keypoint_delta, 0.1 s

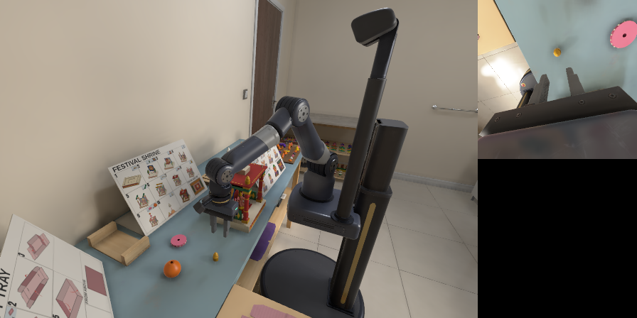R -48 517 598, 0 100 0, -91 0 42, 36. Base. Camera 632, 1 39 92, 100 -3 0

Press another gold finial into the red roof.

R489538483499501499499501499 B500500500
